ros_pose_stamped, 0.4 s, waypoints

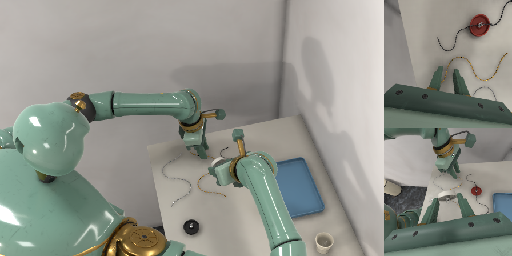R 473 -205 964, 28 66 -70, 89 -45 -8, 44. L 583 -72 828, 9 -18 -98, -90 -45 0, 26. Camera -287 -709 2184, 52 40 -76, 55 -83 -7
right_pose: {position: {x: 0.4729, y: -0.2046, z: 0.9640}, orientation: {x: -0.794, y: -0.468, z: -0.311, w: 0.232}}
right_gripper: {position: 0.0436}
left_pose: {position: {x: 0.5833, y: -0.0724, z: 0.8281}, orientation: {x: 0.846, y: -0.524, z: 0.087, w: 0.054}}
left_gripper: {position: 0.0256}

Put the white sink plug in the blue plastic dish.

right_pose: {position: {x: 0.4722, y: -0.2042, z: 0.9625}, orientation: {x: -0.793, y: -0.467, z: -0.314, w: 0.235}}
right_gripper: {position: 0.0347}
left_pose: {position: {x: 0.5842, y: -0.0723, z: 0.8081}, orientation: {x: 0.846, y: -0.524, z: 0.088, w: 0.054}}
